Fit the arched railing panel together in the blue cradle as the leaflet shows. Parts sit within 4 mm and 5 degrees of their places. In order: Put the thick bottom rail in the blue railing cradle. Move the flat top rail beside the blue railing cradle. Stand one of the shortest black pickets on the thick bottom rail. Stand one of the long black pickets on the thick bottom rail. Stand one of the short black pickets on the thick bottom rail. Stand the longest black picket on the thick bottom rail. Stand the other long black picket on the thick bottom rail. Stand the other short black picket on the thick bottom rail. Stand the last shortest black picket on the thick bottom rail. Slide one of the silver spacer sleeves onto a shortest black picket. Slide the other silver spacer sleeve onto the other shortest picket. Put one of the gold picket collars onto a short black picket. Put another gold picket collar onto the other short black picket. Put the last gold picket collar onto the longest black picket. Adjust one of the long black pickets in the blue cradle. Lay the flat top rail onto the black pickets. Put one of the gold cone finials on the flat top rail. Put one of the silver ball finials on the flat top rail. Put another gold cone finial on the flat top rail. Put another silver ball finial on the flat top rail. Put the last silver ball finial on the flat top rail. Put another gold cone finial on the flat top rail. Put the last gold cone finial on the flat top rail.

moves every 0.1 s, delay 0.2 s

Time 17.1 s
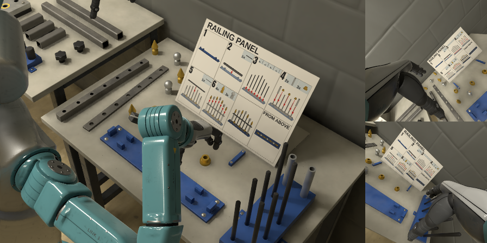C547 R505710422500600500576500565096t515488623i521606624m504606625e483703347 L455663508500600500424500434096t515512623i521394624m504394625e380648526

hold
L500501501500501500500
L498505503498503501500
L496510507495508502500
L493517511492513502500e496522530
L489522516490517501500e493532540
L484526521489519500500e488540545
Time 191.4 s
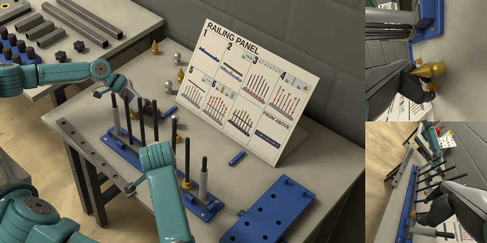C547 R487736429526596507471501596022t515521624i515573625m506543574e494706334 L475773525564568535452500588012t515473624i515435625m506457574e371723505

Lt500498500i500503499
Lt501494498i501507497m500500498
Lt501490497i502511496m500500497
Lt501489497m500500497
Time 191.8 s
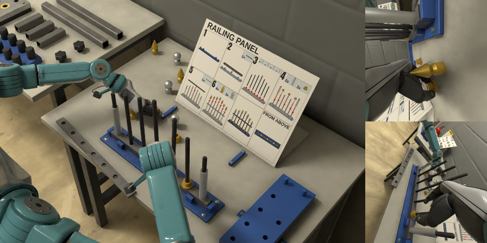C547 R487736429526596507471501596022t515521624i515573625m506543574e494706334 L475773525564568535452500588010t515472624i515438625m506457574e371723505

Lm500500497
Lm500500497
Lm500500497
hold
L500496500m500500497
L500489500e497491506
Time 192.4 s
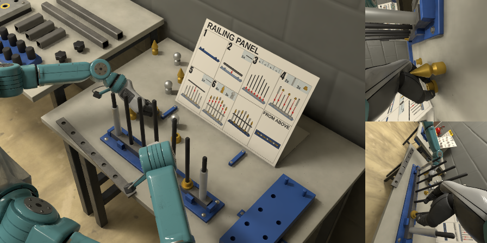C547 R487736429526596507471501596022t515521624i515573625m506543574e494706334 L475773525564568535452500588009t515471624i516439625m506456568e371723505

L499477499m500500497
L497467496500499500500
L495458492500498500500m500499498
L493450488500496500500
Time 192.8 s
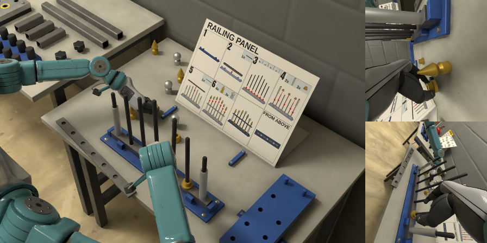C547 R487736429526596507471501596022t515521624i515573625m506543574e494706334 L475767524564568535452499588009t515471624i516439625m506456565e367718509

L491447483499495500500e480463519
L490447478499494500500
L490449474499494500500
L490451470499493500500
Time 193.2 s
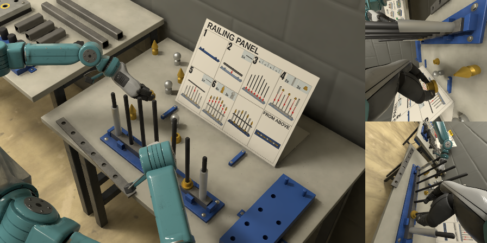C547 R487736429526596507471501596022t515521624i515573625m506543574e494706334 L472746519562568539447499585009t515471624i516439625m506455564e359704517

L490453467499491500500
L491455464499490500500
L491458461499489500500
L489461459499489500500
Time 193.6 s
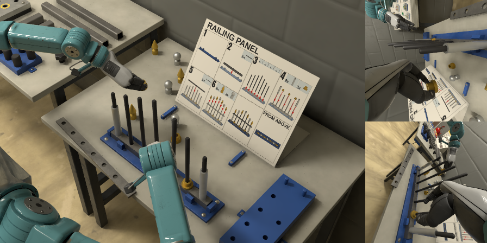C547 R487736429526596507471501596022t515521624i515573625m506543574e494706334 L467726506557568546438500578009t515471624i516439625m506455564e356690519

L488468460499488500500
L487479462500488500500
L490491470500491500500
L493502481499494500500
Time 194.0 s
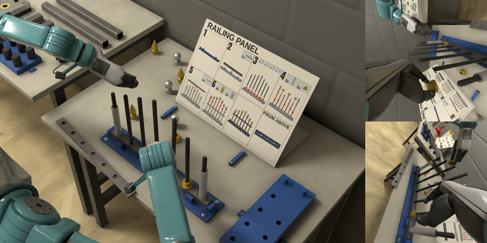C547 R487736429526596507471501596022t515521624i515573625m506543574e494706334 L463712492550568553427500569009t515471624i516439625m506455564e359684518

L496506491
hold
L500501499
hold
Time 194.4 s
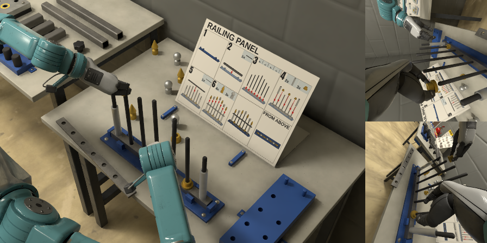C547 R487736429526596507471501596022t515521624i515573625m506543574e494706334 L459711483545568558421501561009t515471624i516439625m506455564e364683516

hold
L501502500501500500500
L501504499
L501507499
L500509500
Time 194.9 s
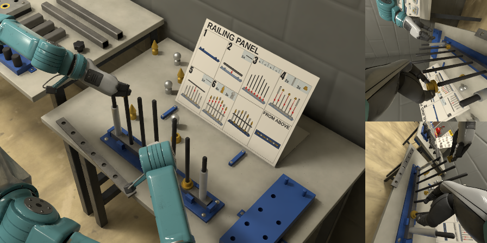C547 R487736429526596507471501596022t515521624i515573625m506543574e494706334 L459712483545568558421500561009t515471624i516439625m506455564e364684516

L500507500
hold
hold
L500500500
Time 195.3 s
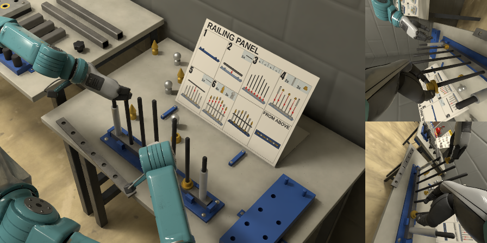C547 R487736429526596507471501596022t515521624i515573625m506543574e494706334 L459715483545568558421500561009t515471624i516439625m506455564e364686516

hold
L500503500
L500509500
L500517500
L500526501e499514500
L500533500e499518500
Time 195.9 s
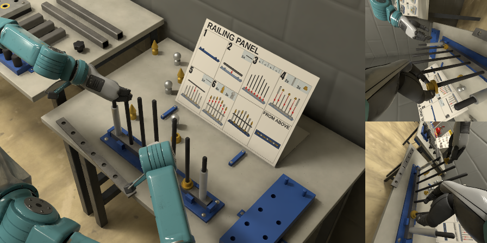C547 R487736429526596507471501596022t515521624i515573625m506543574e494706334 L460718483545568558421500561009t515471624i516439625m506455564e364688516

L500538500e499523500
L500541500e499527499
L500541500e498527498
L499541499e498527497
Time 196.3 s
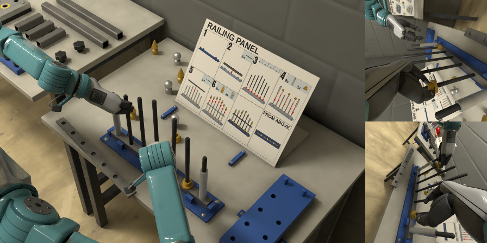C547 R487736429526596507471501596022t515521624i515573625m506543574e494706334 L460732483545568558421500561009t515471624i516439625m506455564e364697516

L499540499e498527496
L500541500e497527495
L500541500e497526493
L500537500e497524493
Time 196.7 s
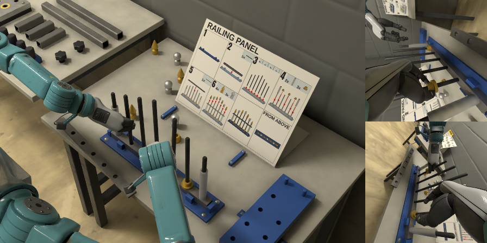C547 R487736429526596507471501596022t515521624i515573625m506543574e494706334 L460749483545568558421500561009t515471624i516439625m506455564e363709515

L500531500e498520494
L500521500e499513496
L500509500e499506498
Le500501499
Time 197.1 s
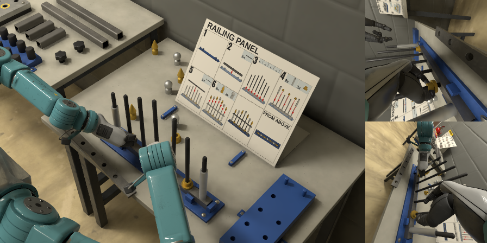C547 R487736429526596507471501596022t515521624i515573625m506543574e494706334 L460764483545568558421500561009t515471624i516439625m506455564e362717512

Lt502489497m500499499
L500501500
Lt502492498i501507498
L500501500500498500500t500497500i500502500m500501500
L500501500500497500500t500501500i500499500m500501501
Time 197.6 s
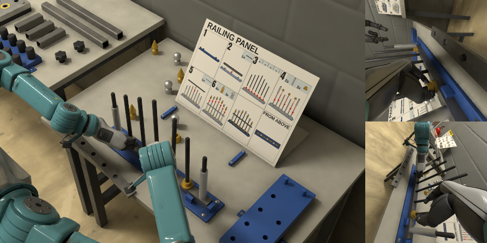C547 R487736429526596507471501596022t515521624i515573625m506543574e494706334 L460765483545567558421500561010t515471624i516438625m506454563e362717512

Lt500501500i500499500
Lt500502500i500498500
Lt500502500i500498500
Lt500506500i500493500m500500502
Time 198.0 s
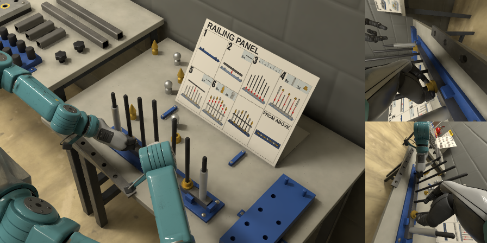C547 R487736429526596507471501596022t515521624i515573625m506543574e494706334 L459765483544567559419500559013t515473624i515436625m506455564e362718511

Lt501505500i500493500m500501505
Lm500500506
Lm500500506
R500494500 L498496497i500499500m500500505
R500484500 L494490492m500500504
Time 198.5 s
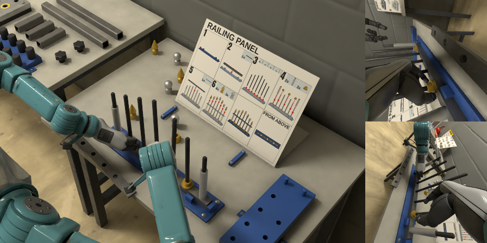C547 R487736429526596507471501596022t515521624i515573625m506543574e494706334 L459765483544568559419500559020t515478624i515429625m506456568e362718511

R500470500 L490484487
R500457500500500501500 L488481484m500500501
R500448500 L487480486500499500500
R500445500 L488480492498498501500e500488505
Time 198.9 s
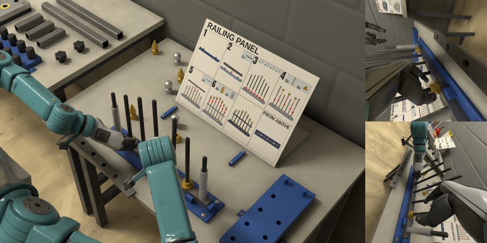C547 R487727429526596508471500596022t515521624i515573625m506543574e496703338 L456760479544568559419500559021t515478624i515428625m506456574e362717512

R499445500 L485477502495496503500
R500446500 L481470512492494506500
R500453500 L477464519490491507500
R500464500 L474462521488490507500
